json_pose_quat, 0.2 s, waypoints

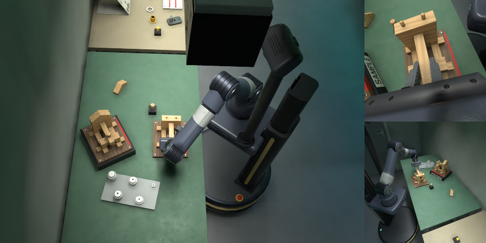R 215 408 107, 42 -56 -71, -80 -60 0, 22. Base. Camera -203 1100 1620, 24 -45 -86, -81 -58 8
{"arm": {"position": [0.215, 0.408, 0.107], "rotation": [0.169, 0.829, -0.412, 0.338], "gripper": 0.022}, "base": [0.000, 0.000, 0.000]}

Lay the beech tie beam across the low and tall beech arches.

{"arm": {"position": [0.218, 0.404, 0.107], "rotation": [0.172, 0.828, -0.411, 0.341], "gripper": 0.009}}
